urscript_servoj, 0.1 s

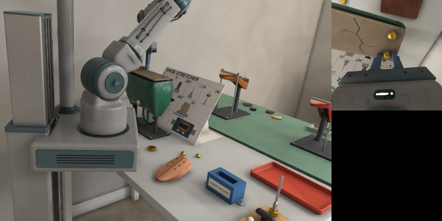R joints -33 47 65 89 -45 73 56, 220 526 290, 1 0 -100, -76 65 0, 31. Torso joints 554. Base. Camera 104 -886 555, 16 93 -32, 99 -14 9
servoj([-0.5817, 0.8231, 1.1406, 1.5574, -0.7813, 1.2697, 0.9812])
rq_move(184)
set_torso([0.554])
set_base([0.000, 0.000, 0.0000])

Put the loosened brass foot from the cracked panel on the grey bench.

servoj([-0.6219, 0.7643, 1.0379, 1.5565, -0.6889, 1.2197, 1.4517])
set_base([0.000, 0.000, -0.0002])
